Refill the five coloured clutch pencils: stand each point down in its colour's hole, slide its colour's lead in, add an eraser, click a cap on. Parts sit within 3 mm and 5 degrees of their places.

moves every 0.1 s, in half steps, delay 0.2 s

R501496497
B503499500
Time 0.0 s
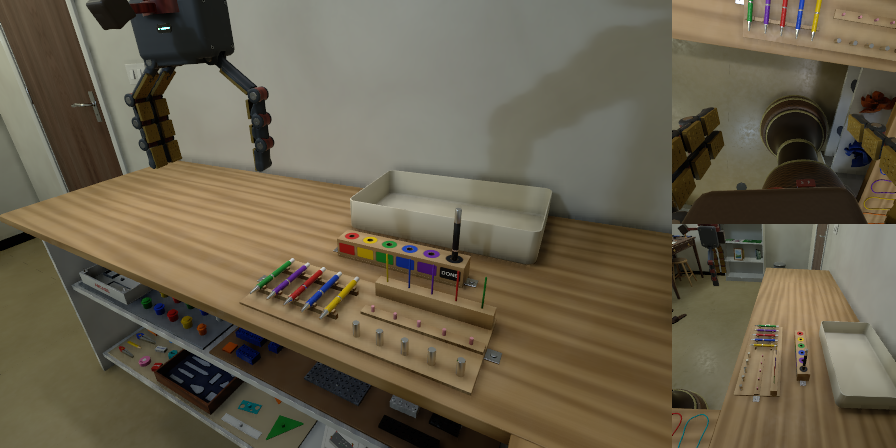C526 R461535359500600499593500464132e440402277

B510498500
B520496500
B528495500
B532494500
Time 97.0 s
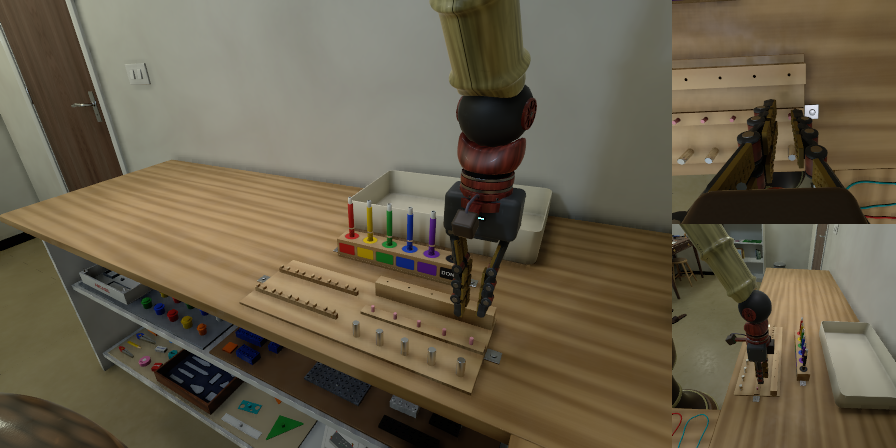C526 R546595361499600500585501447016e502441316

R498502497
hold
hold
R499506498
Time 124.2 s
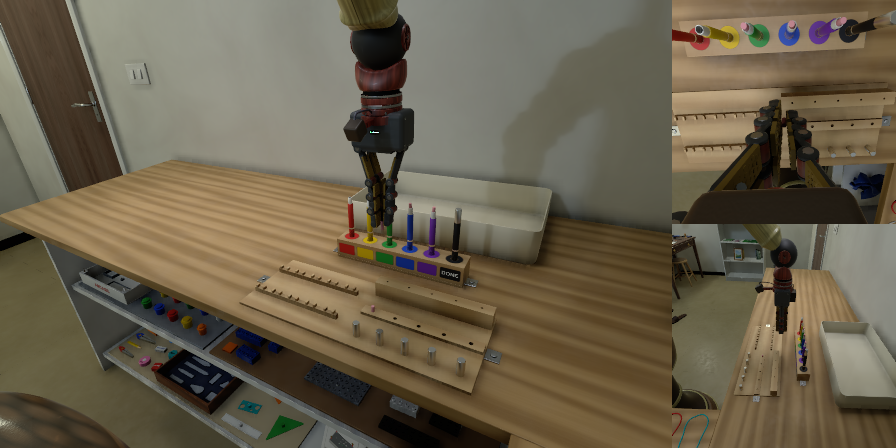C526 R517571402500600499585499447005e480434328

R488476598
R489486583
R494496558
R496496537
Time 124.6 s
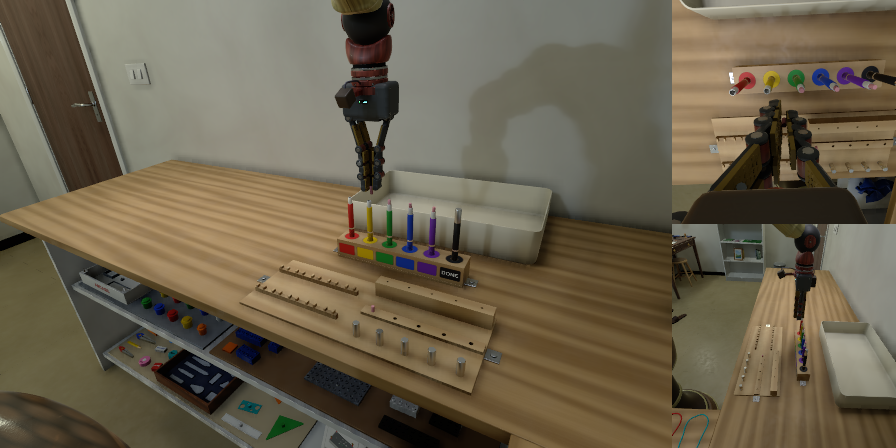C526 R514565424500600499585500447005e478442338

R497496514
R499494503
hold
hold
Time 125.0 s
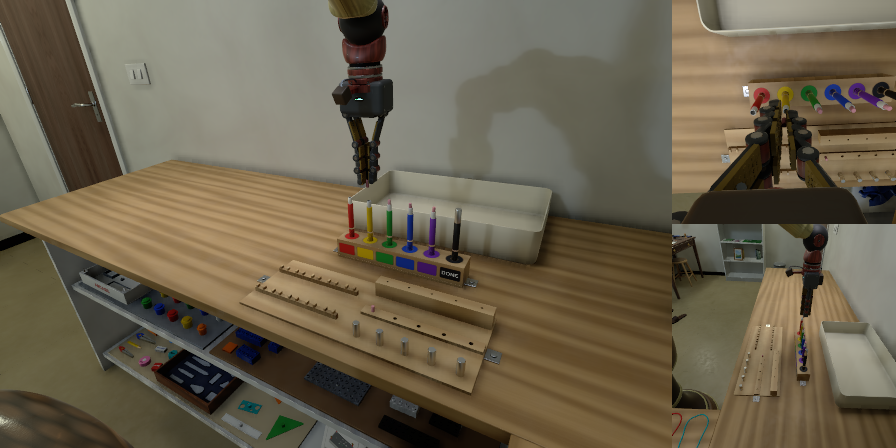C526 R513565431500600500585500447005e477448343

hold
hold
R501510494
R503522493
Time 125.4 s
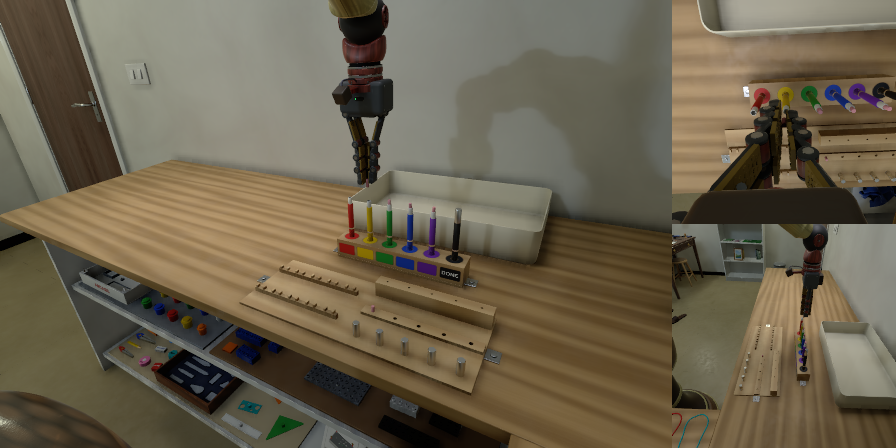C526 R513565431500600500585500447005e477448343

R503528493
R502520496
R501516497
R501512497
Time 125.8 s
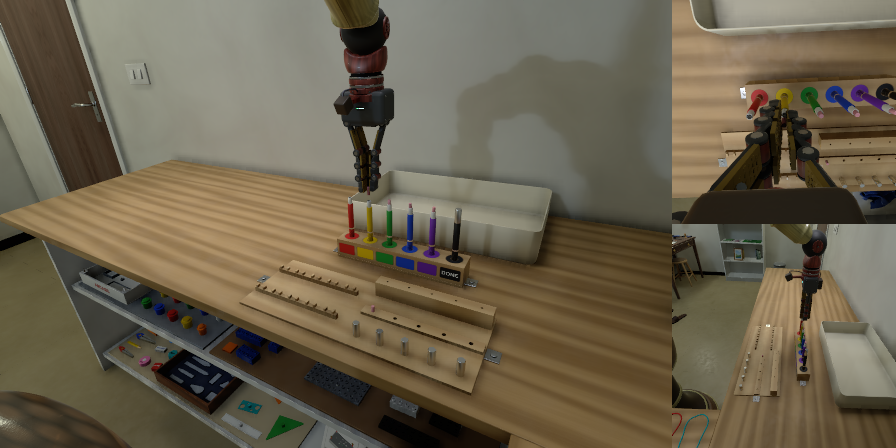C526 R514569431500600500585500447005e478450343

R501510497
R501510497
R499508496
R499506496
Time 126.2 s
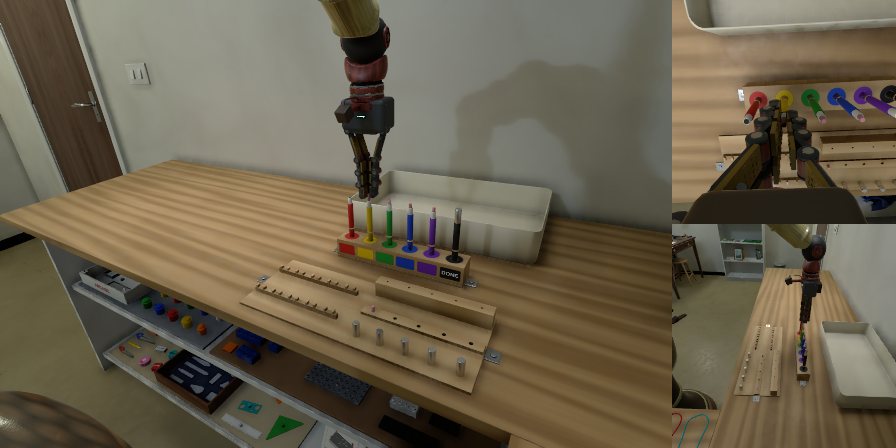C526 R514573431500600500585500447005e478452344

hold
hold
hold
R501500497500500500510
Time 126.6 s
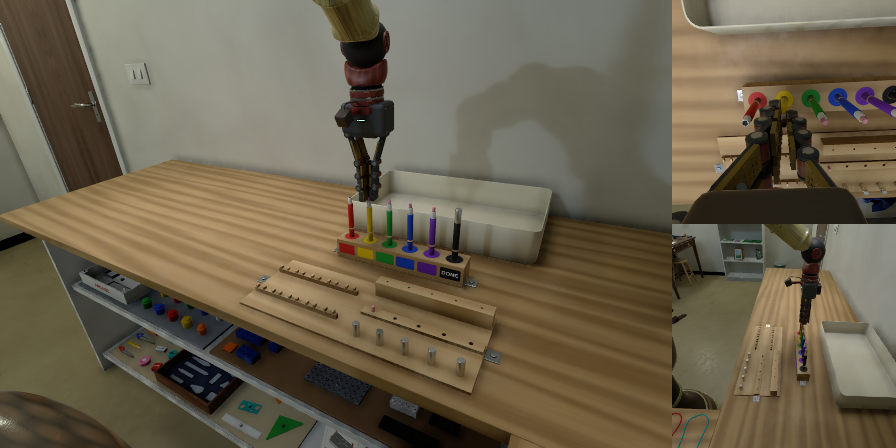C526 R514574431500600500585500447005e478453345

hold
hold
hold
hold
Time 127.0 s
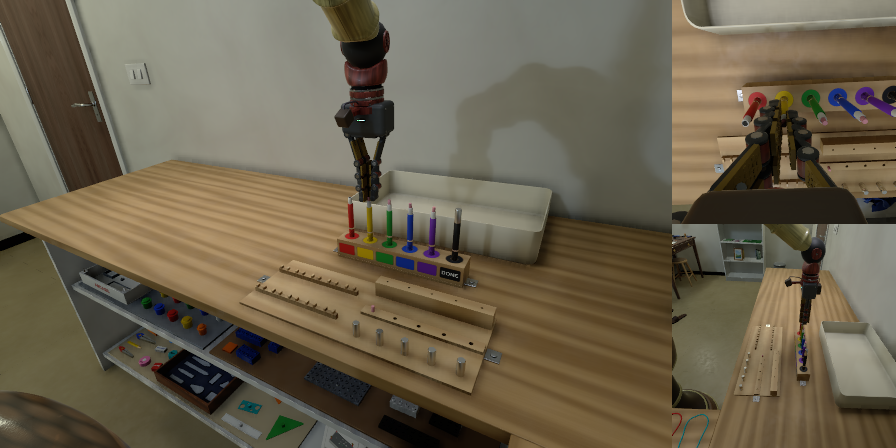C526 R514574431500600500585500447005e478453345

hold
hold
R498486494
R497470492
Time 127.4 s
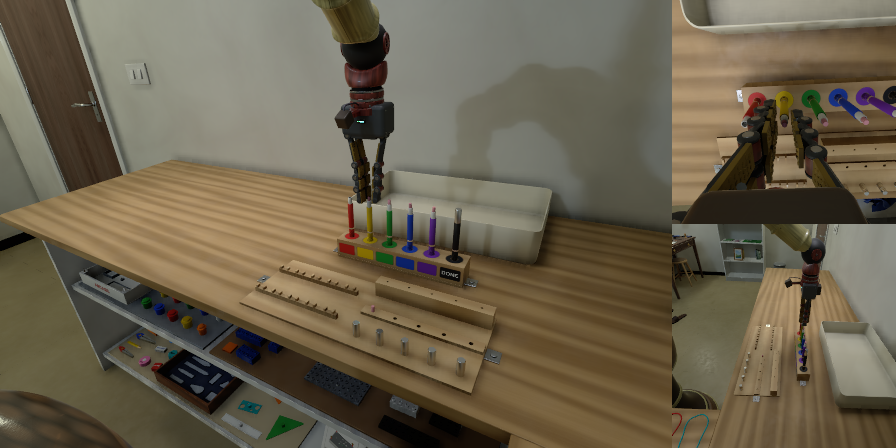C526 R514575431500600500585500447016e478453345

R496462481
R497468461
R498488433
R498510409
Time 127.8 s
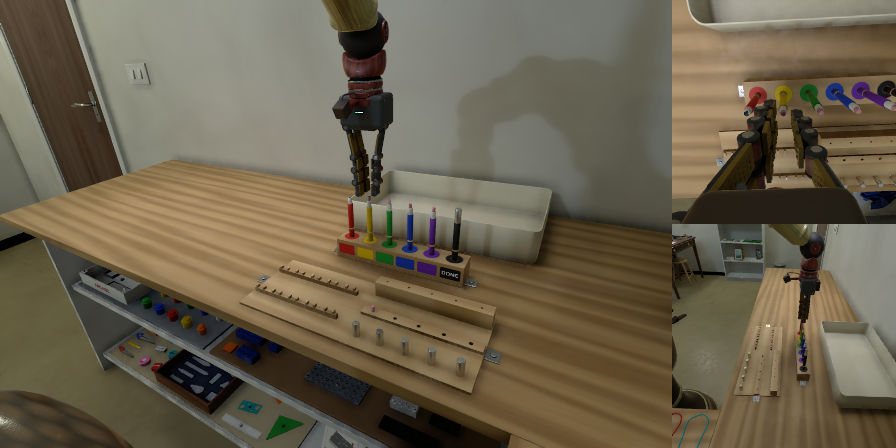C526 R513570428500600500585500447016e478449343

R497538395
R497556395
R496568396
R494572397
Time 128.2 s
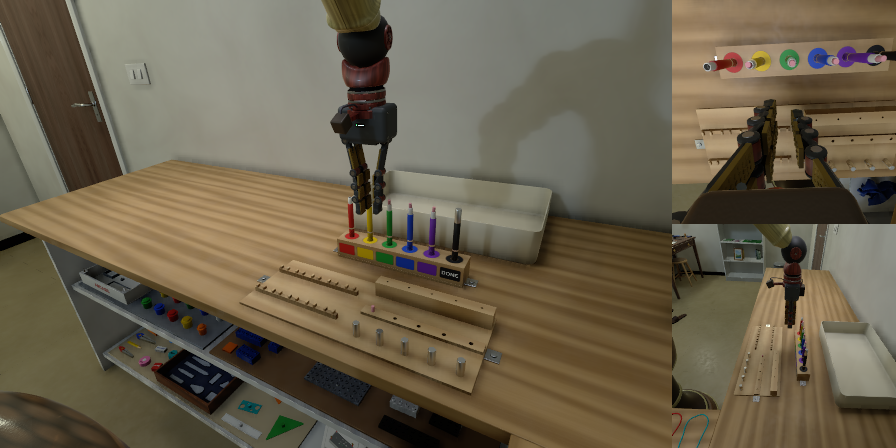C526 R512574409500600501585500447016e477439334

R494568404
R494562414
R496552435
R496546456498500501500
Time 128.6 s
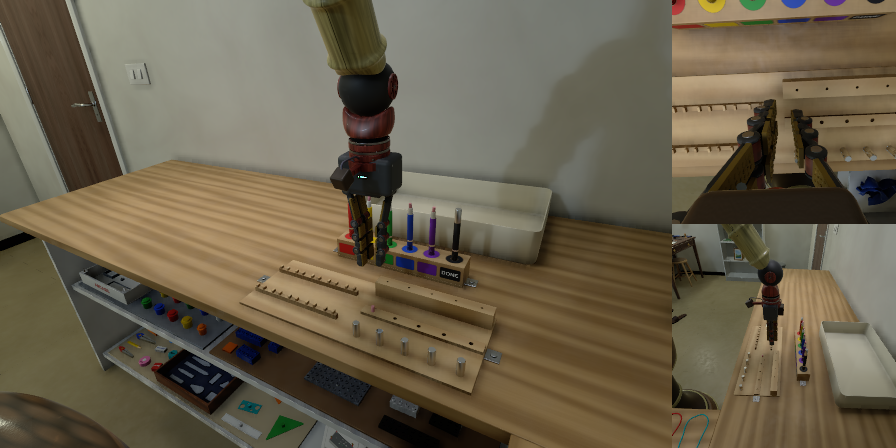C526 R511588391500600501585500447016e480438329

R498538480
R499538491
R501534497
R502528499
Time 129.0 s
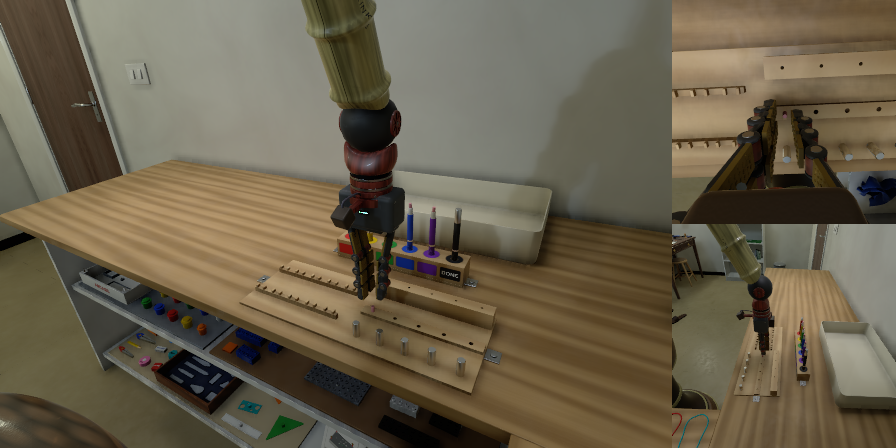C526 R510599381499600500585501447016e482442329

R501518497
R499506498
R499498498
hold
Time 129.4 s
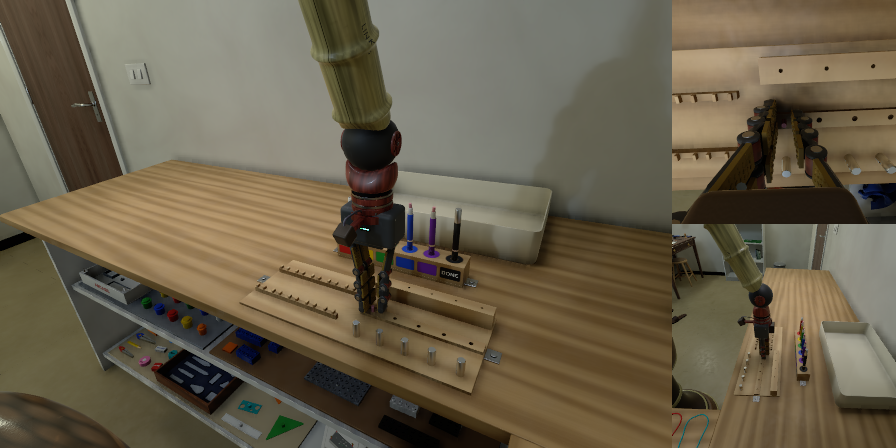C526 R511605381499600500585500447016e484446332

R499496498500500500484
hold
hold
hold
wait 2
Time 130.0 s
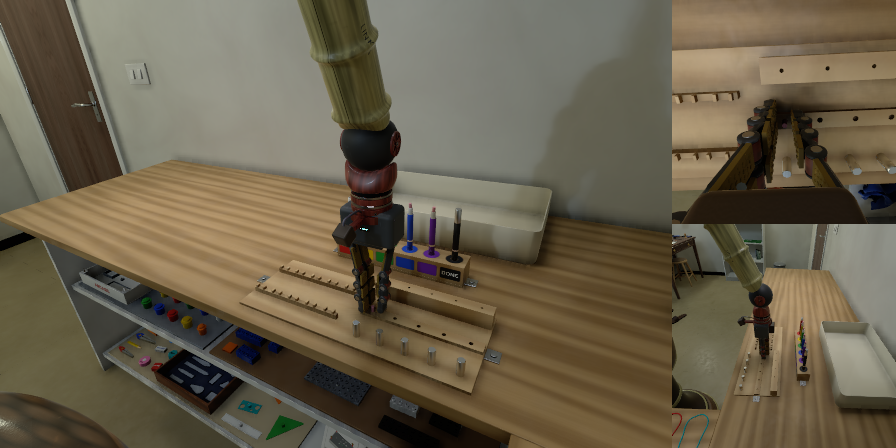C526 R511605381499600500585500447016e484447332

hold
hold
hold
R501486497
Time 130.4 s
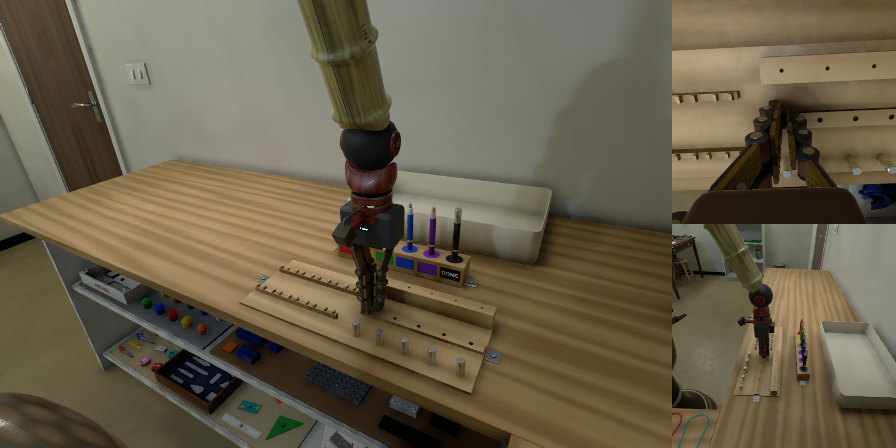C526 R511605381499600500585500447005e484447332

R501468497
R500442500
R498418501
R496404522
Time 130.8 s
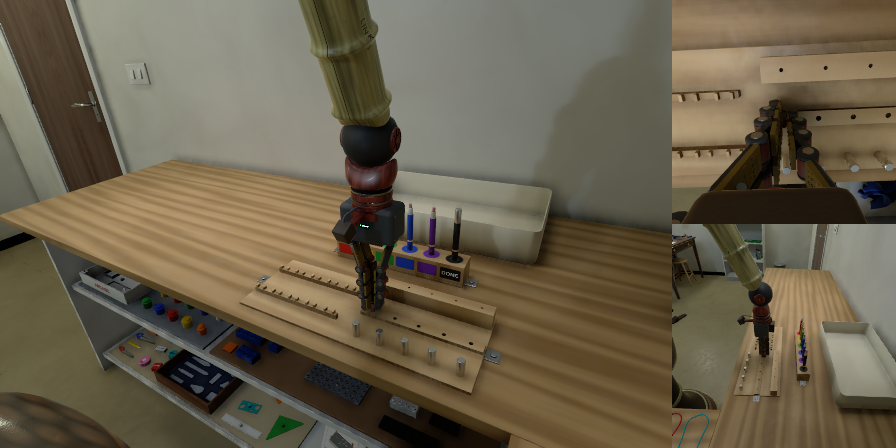C526 R511603381500600500585500447005e483445331

R493404549
R489414578
R488428598500500500500
R487436607
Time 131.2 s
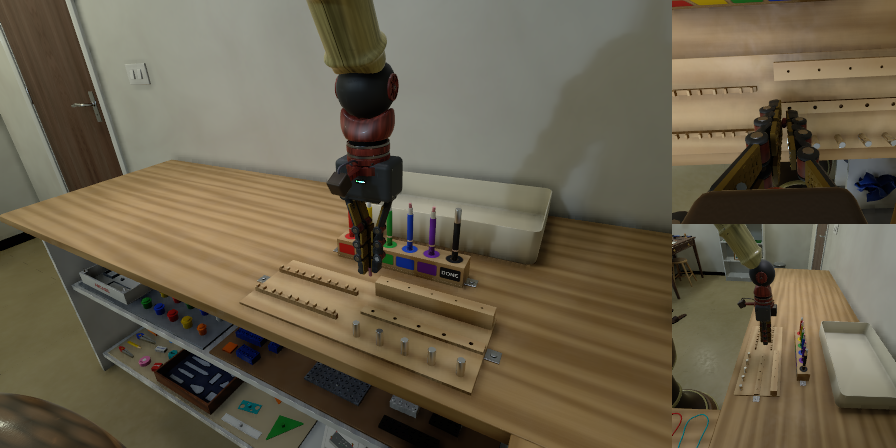C526 R510585386500600500585500447005e479434326

R487440607
R485444608
R485456608
R486470602
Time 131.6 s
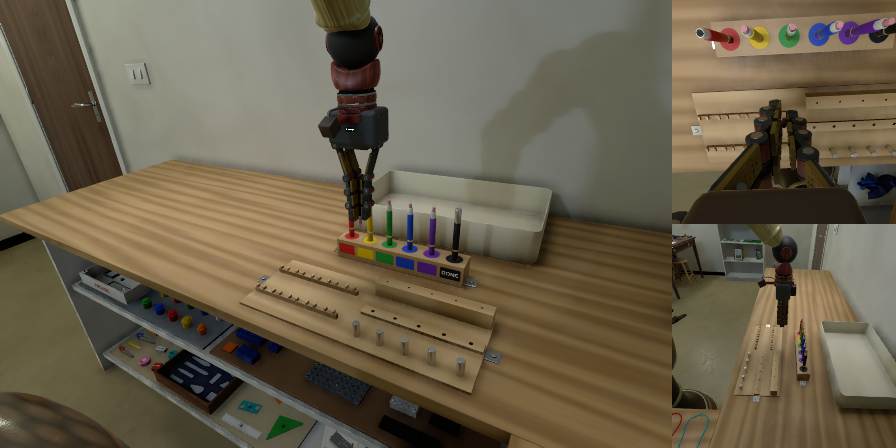C526 R507571408500600499585500447005e475436332

R488484591
R492492569
R496496547
R497496524
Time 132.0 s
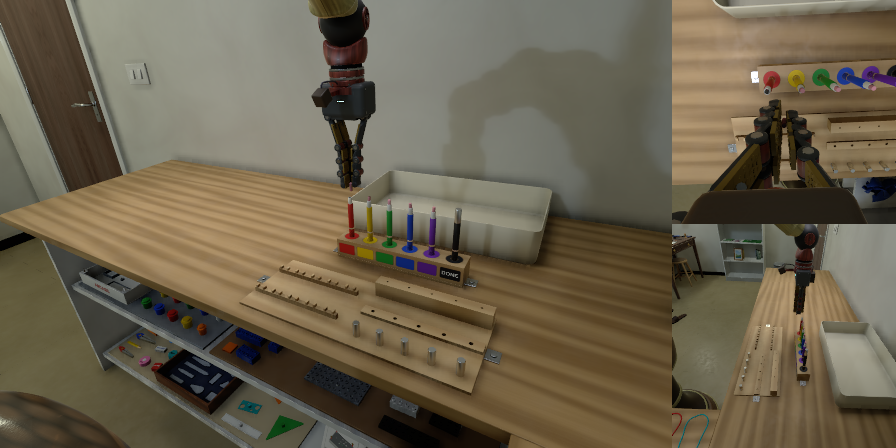C526 R504565430500600499585500447005e473445342

hold
hold
hold
hold
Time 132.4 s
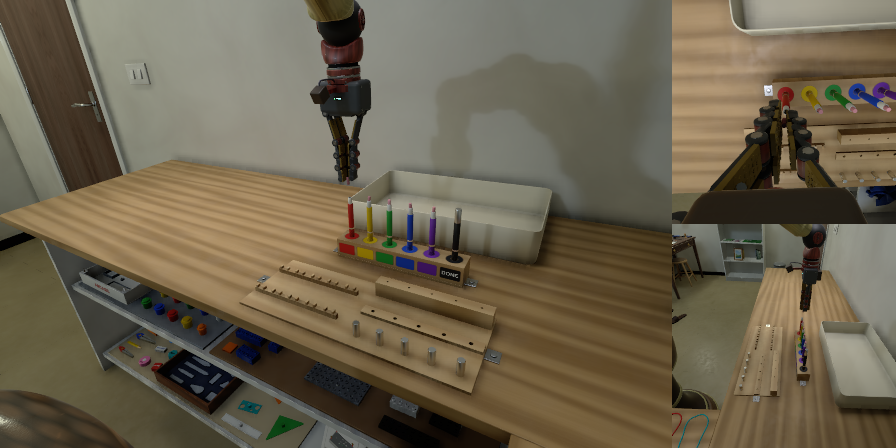C526 R503565437500600500585500447005e472450346

hold
R502510496
R504522495
R504526495
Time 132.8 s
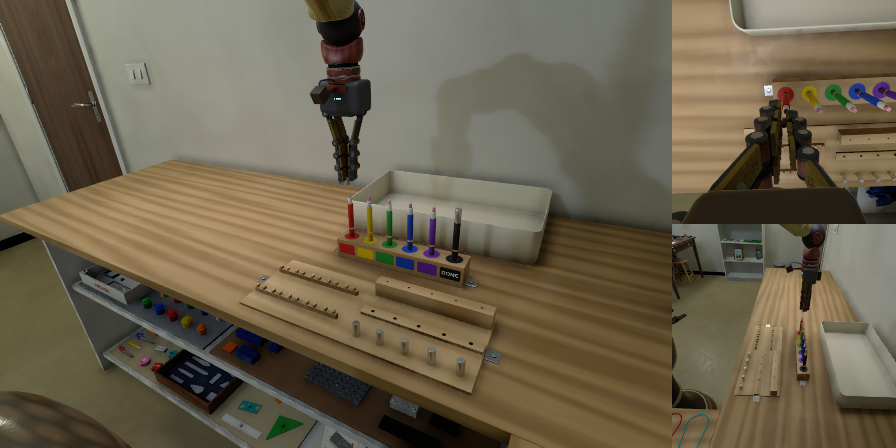C526 R503565437500600500585500447005e472450346

R503520498
R501514497
R499512496
R499510496
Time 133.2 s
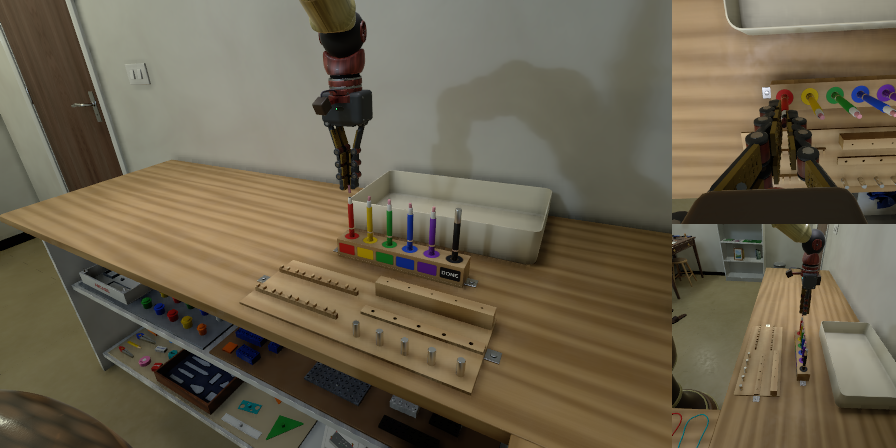C526 R504570437500600500585500447005e473453347

R501510494
R502510496
R501506497
R499502496
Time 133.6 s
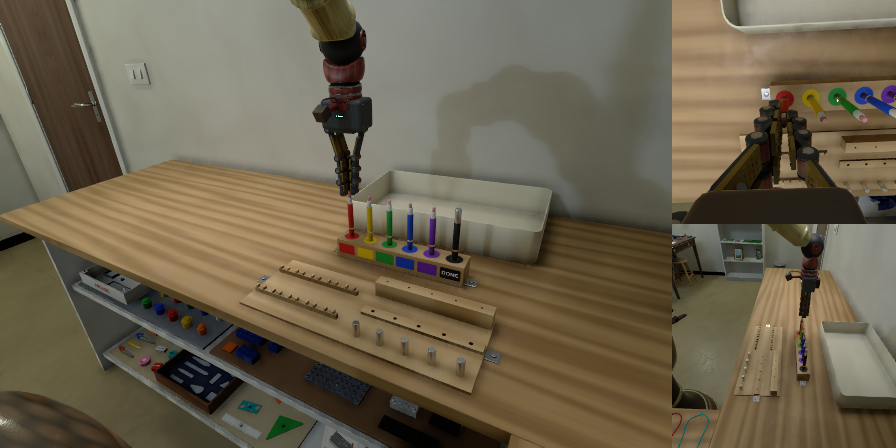C526 R504573437500600500585500447005e473454347

hold
hold
hold
R501500497500500500516
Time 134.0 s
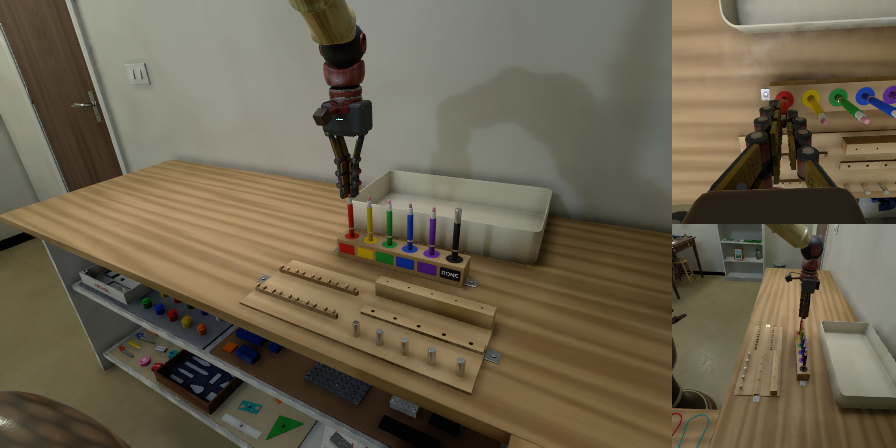C526 R504574437500600500585500447005e473455348

hold
hold
Re504506509
hold
hold
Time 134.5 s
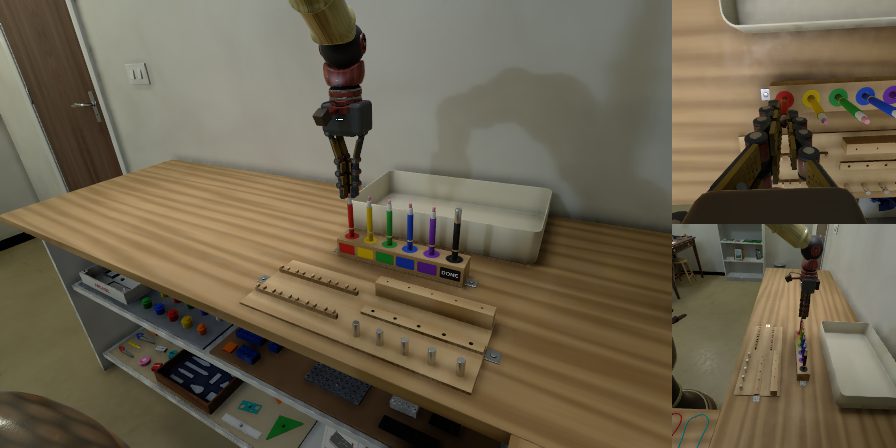C526 R504574437500600500585500447008e473455348

hold
hold
R502492496
R500480493
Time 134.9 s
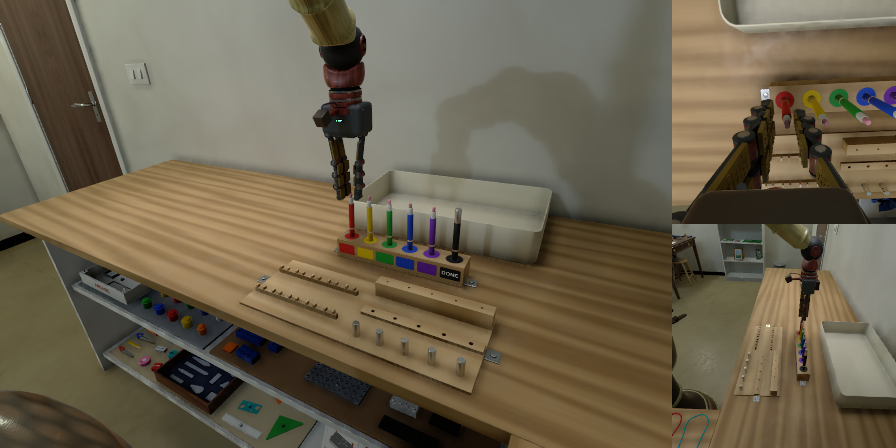C526 R504575437500600500585500447022e473455348

R498468490
R497464478
R499470460
R501488431
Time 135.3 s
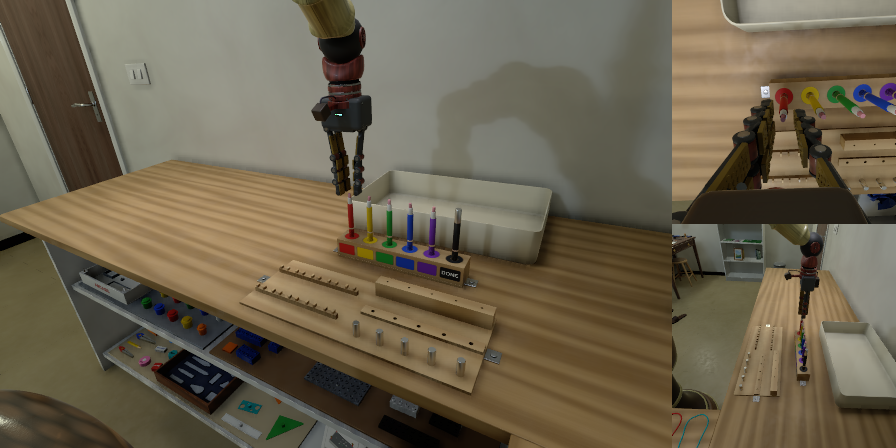C526 R504572436500600500585500447022e473452347

R502504408
R503522393
R501534390
R498542389
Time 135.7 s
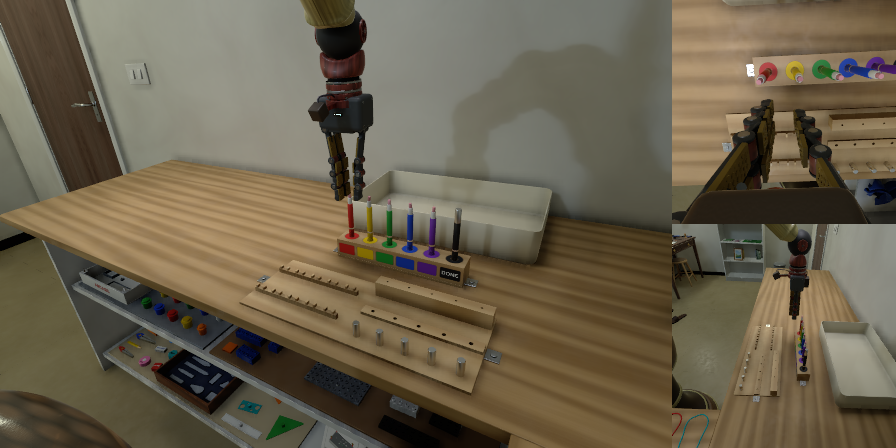C526 R503569423500600500585500447022e473441339

R500544391
R500544391
R497544390
R499544393
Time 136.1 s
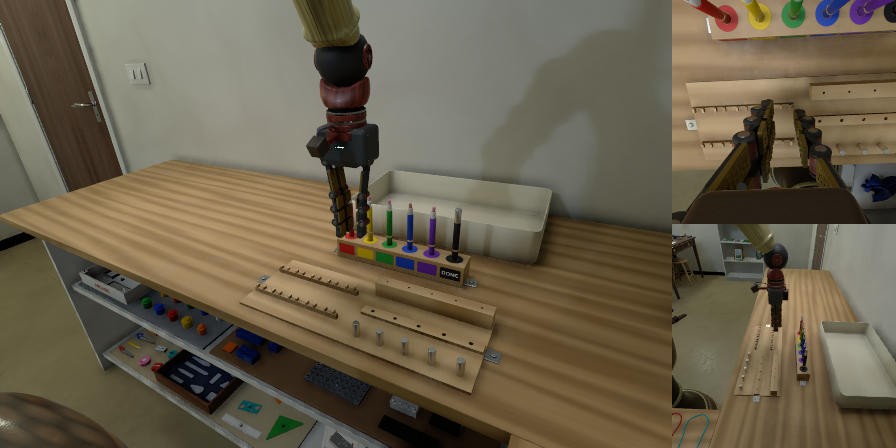C526 R503579398500600501585500447022e474434331

R498544399
R498546413
R498544433
R500536458
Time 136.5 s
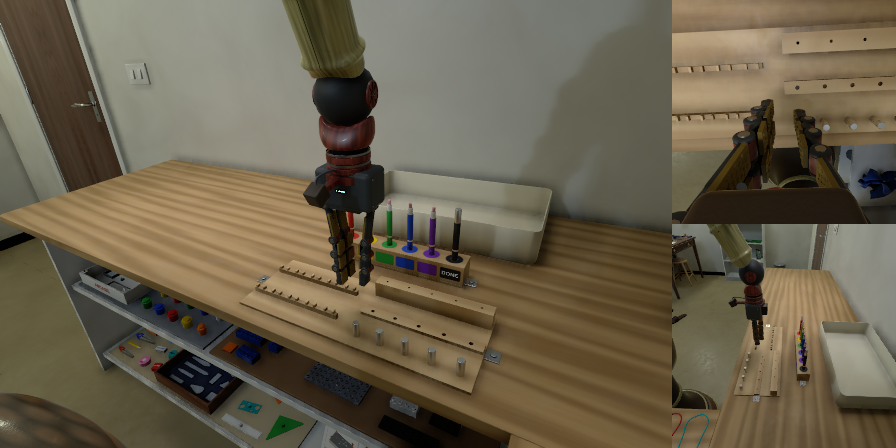C526 R503589376500600501585501447022e476432324

R501526480
R499512491
hold
R499496498
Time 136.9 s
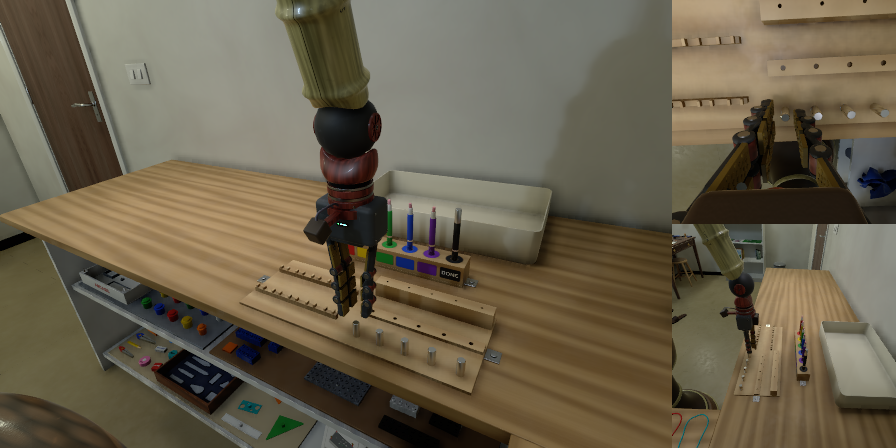C526 R503597369500600500585500447022e479434324

hold
hold
R502508499
R502518496
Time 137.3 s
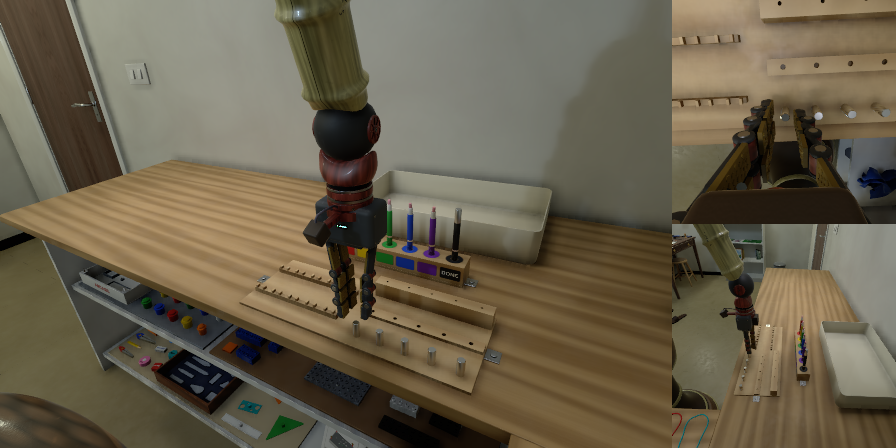C526 R503597368500600500585500447022e479435324

R502526496
R502526499
R499526498
R499520498
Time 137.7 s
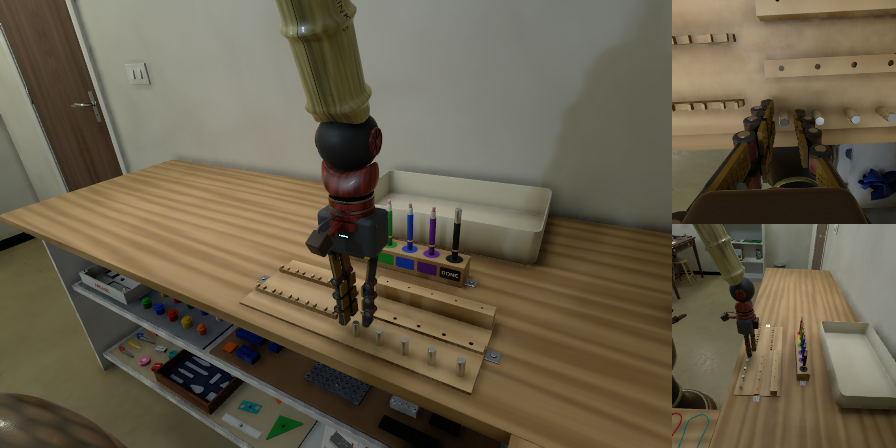C526 R503601368500600500585500447022e480438326

R499510498
hold
hold
hold
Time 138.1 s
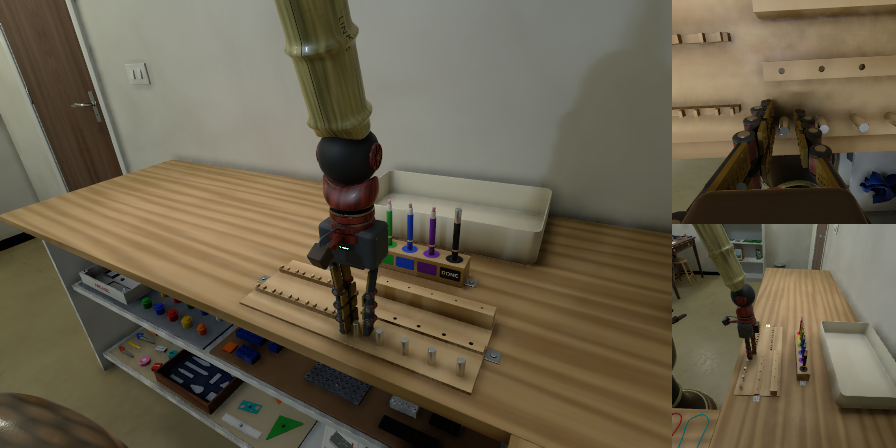C526 R503606368500600500585500447022e481441328

hold
R501498497500500500478
hold
hold
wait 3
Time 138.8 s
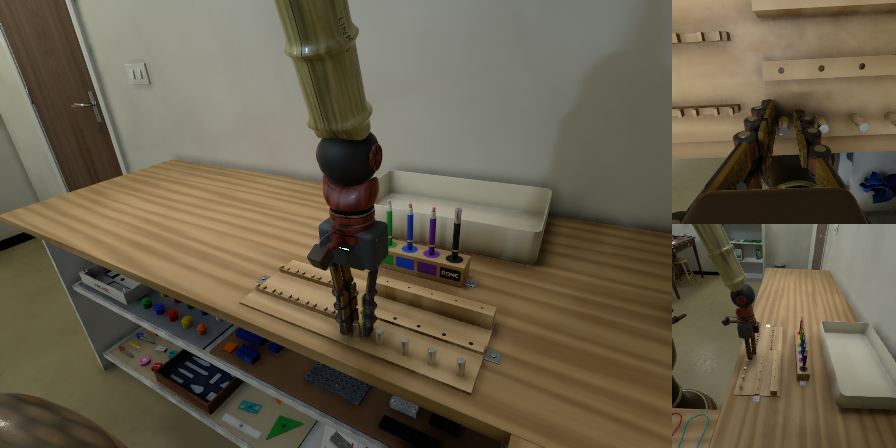C526 R503606368500600500585500447019e481441328

hold
hold
R499494498
R499478498
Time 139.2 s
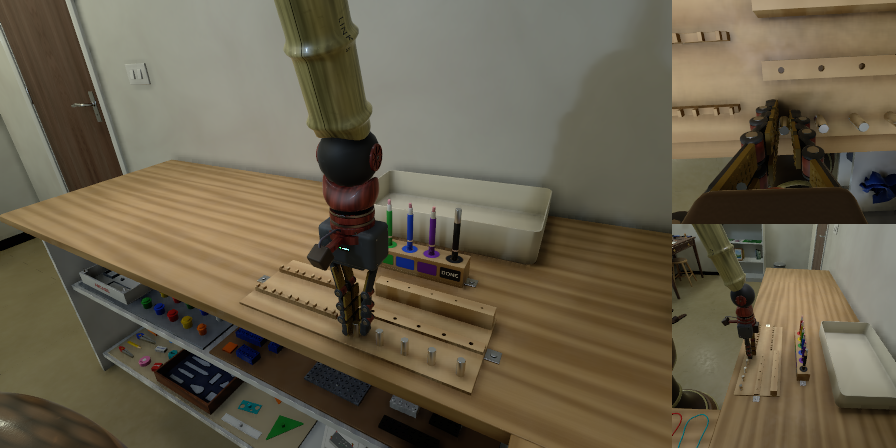C526 R503606368500600500585500447012e481441328

R501458497
R502432499
R501412504
R501404529
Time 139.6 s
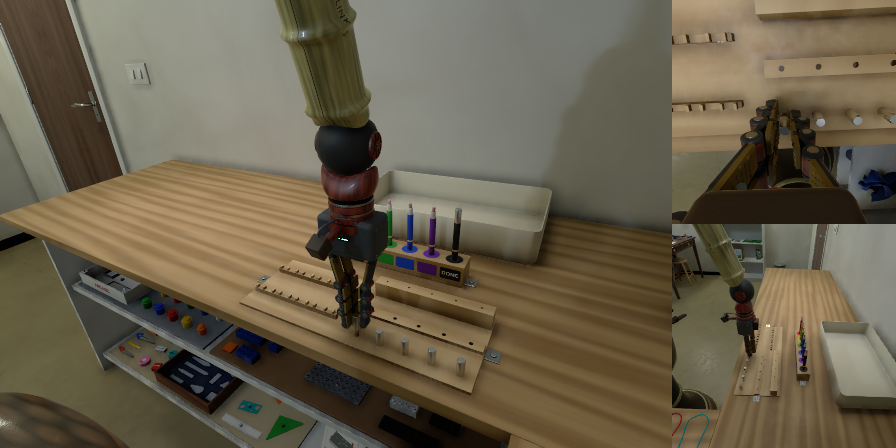C526 R503600368500600500585500447012e480438326

R501410558
R502424587
R501438604
R502446611
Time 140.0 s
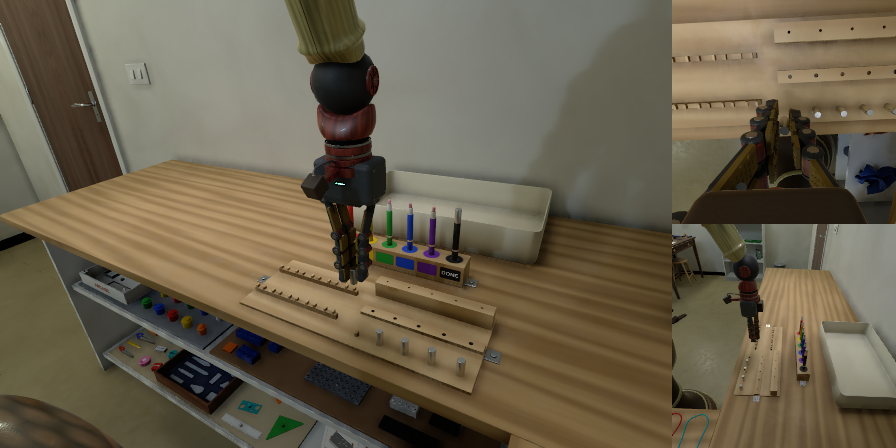C526 R503582376500600500585500447012e475428320

R502446611
R502448611
R502452611
R501462614
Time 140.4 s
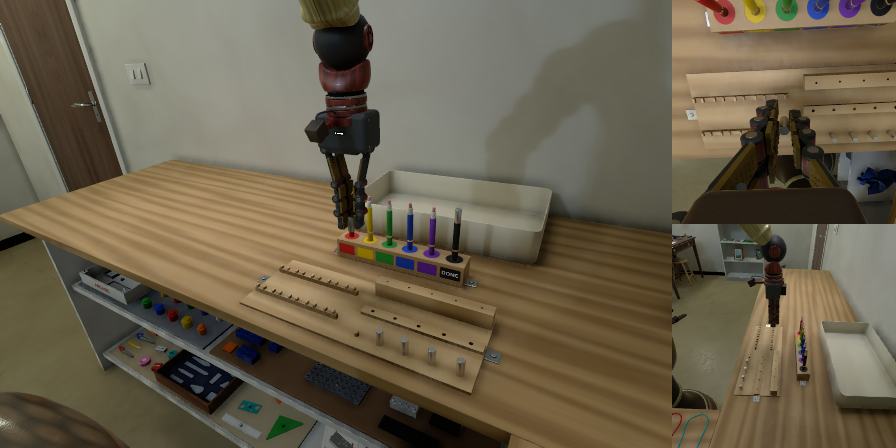C526 R503571400500600499585500447012e473430327

R501472614
R502486601
R501494582
R503496557
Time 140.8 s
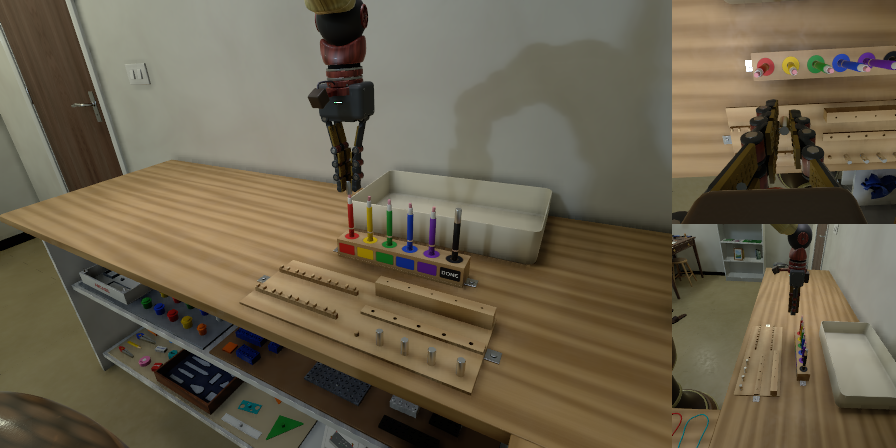C526 R504564425500600499585500447012e472439338

R502496535
R501496516
hold
hold
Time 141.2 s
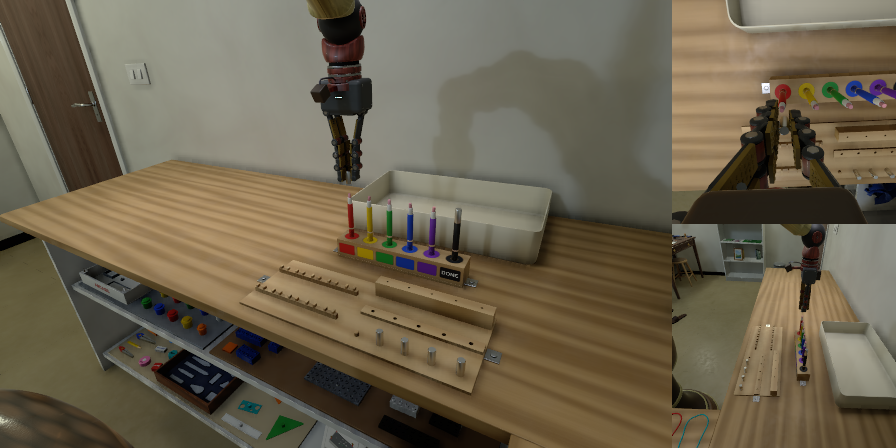C526 R504564436500600500585500447012e473449345

hold
hold
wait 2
R502496496
hold
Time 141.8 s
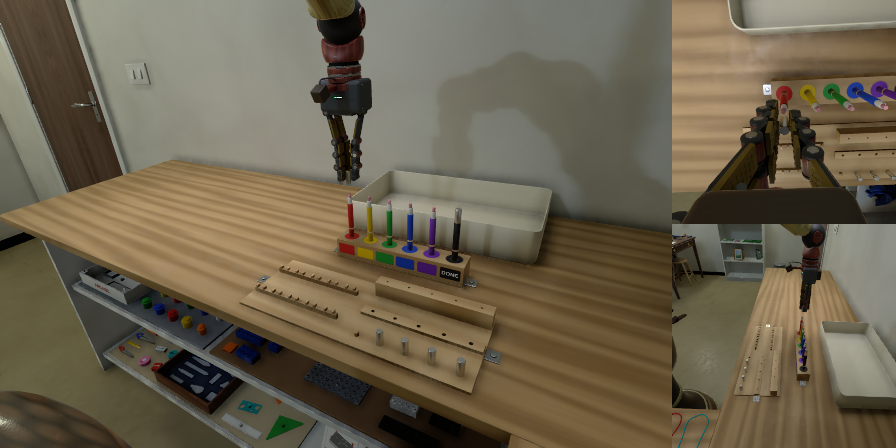C526 R504564437500600500585500447012e473449345

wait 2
R501510497
R502522499
R502528499
R502520499
R501516497
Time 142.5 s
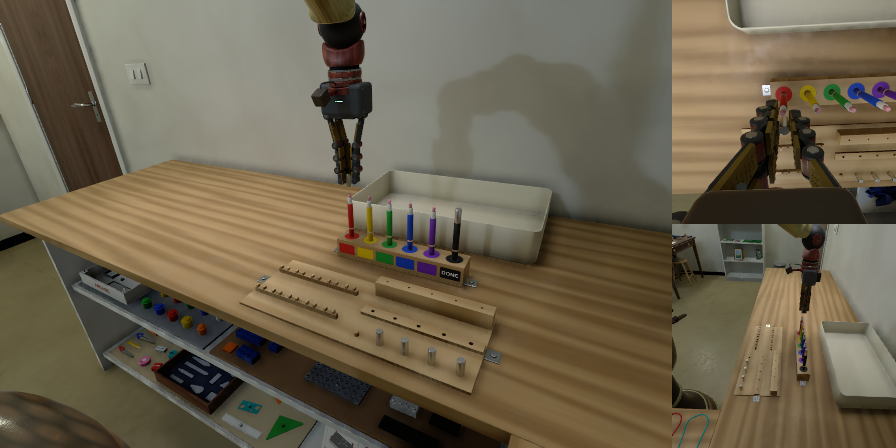C526 R504567436500600500585500447012e473451346

R499512496
R499510496
R501506497
R501504497
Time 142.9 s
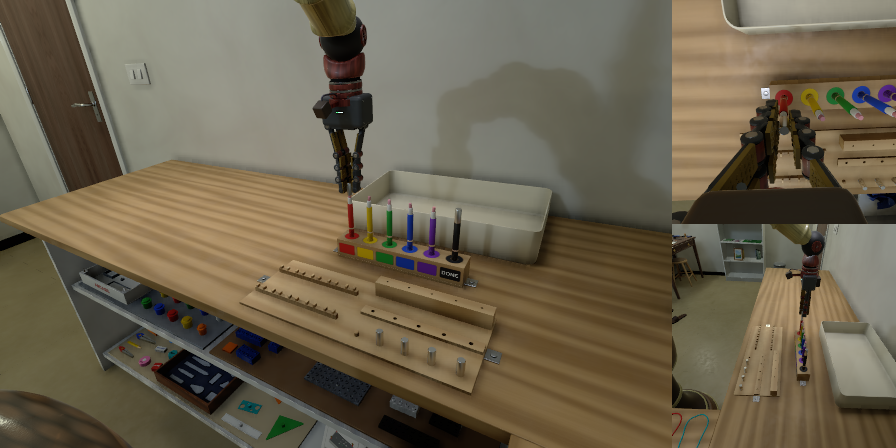C526 R504571437500600500585500447012e473453347

R501502497
hold
hold
R501496497
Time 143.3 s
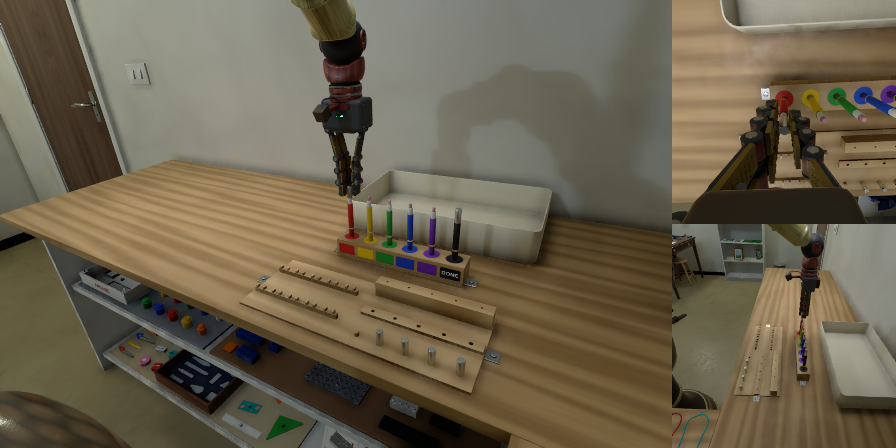C526 R504572437500600500585500447012e473454348

R501490497
hold
R501494497
R502500496
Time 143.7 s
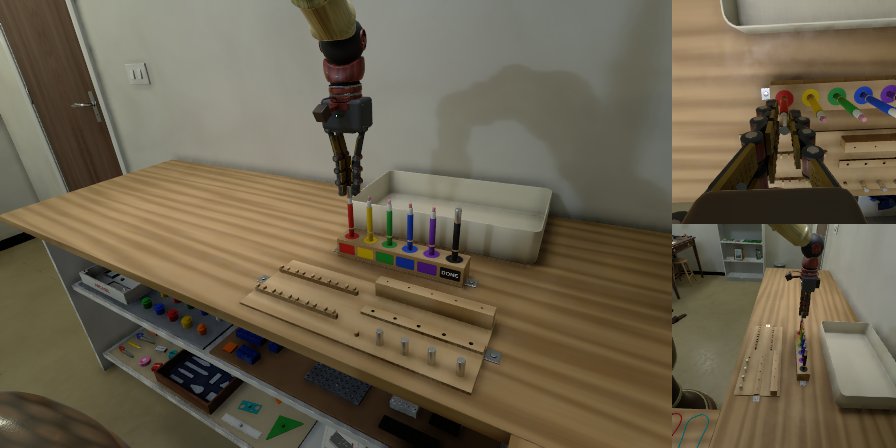C526 R504572437500600500585500447012e473454348

R502502496
R501502497
R501502497
hold
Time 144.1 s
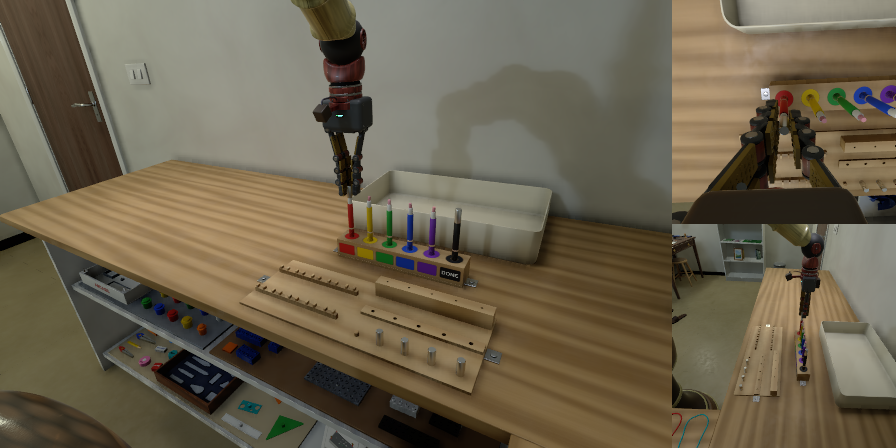C526 R504573437500600500585500447012e473454348

hold
hold
hold
R501504497
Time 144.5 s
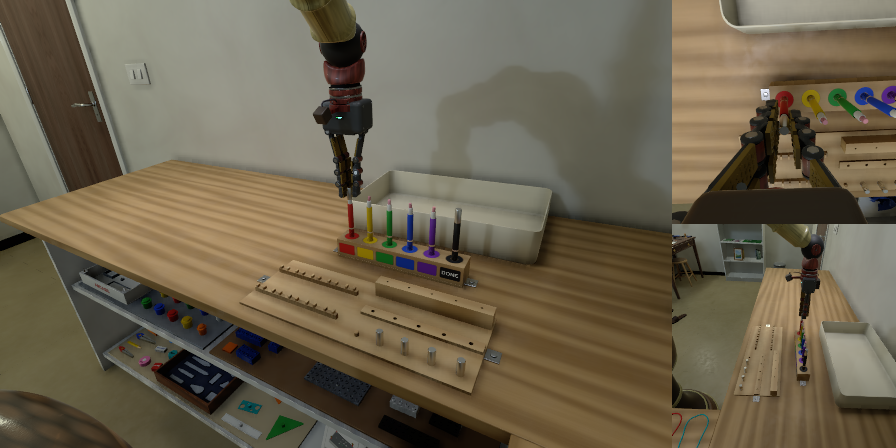C526 R504573437500600500585500447012e473454348

R499512496
R501520494
R502520496
hold
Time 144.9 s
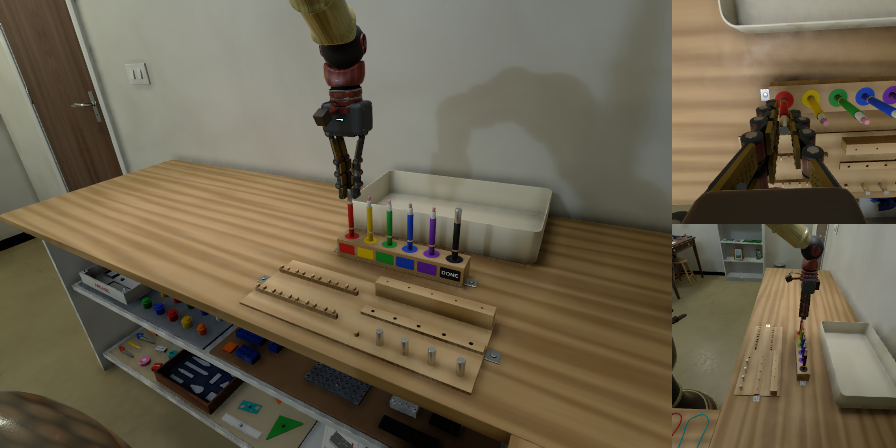C526 R504574437500600500585500447012e473455348

hold
R498506494500500500500
R498500494
R498498494
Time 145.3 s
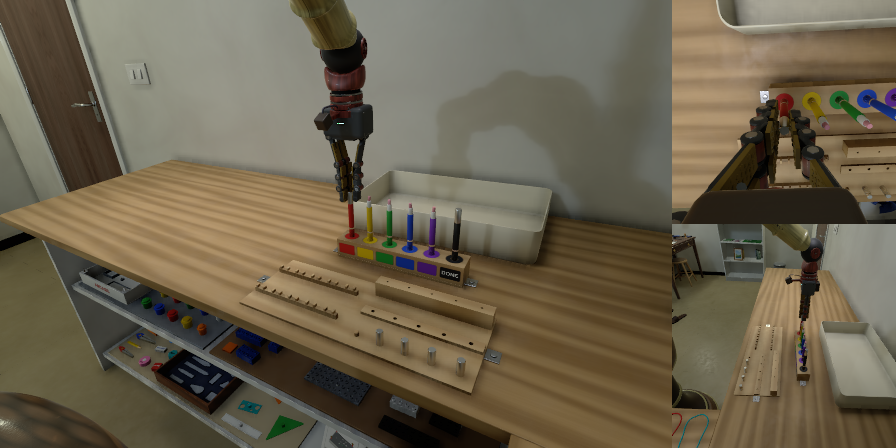C526 R504576437500600500585500447012e474456349

hold
hold
R501498494500500500511
hold
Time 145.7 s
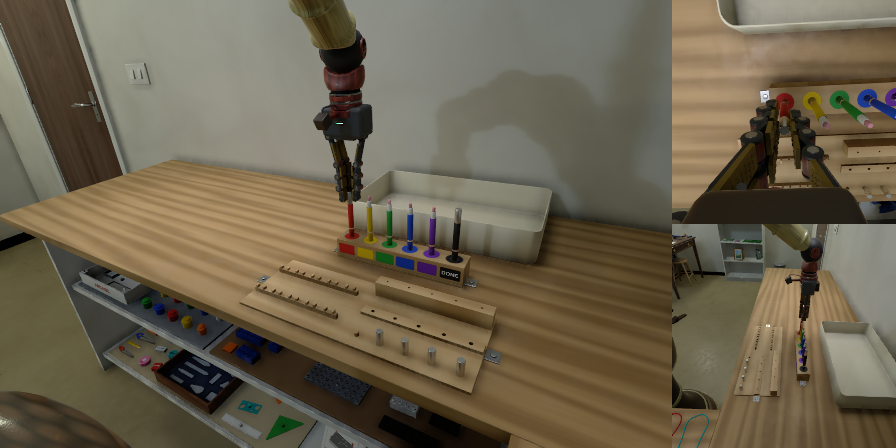C526 R504576437500600500585500447012e473456348

hold
hold
hold
hold
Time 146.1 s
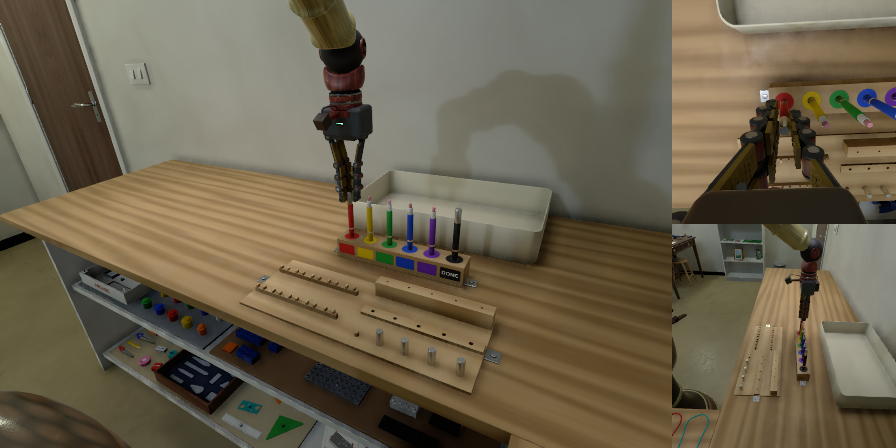C526 R504576437500600500585500447014e473456348

R499486496
R497470492
R498458487
R499456481
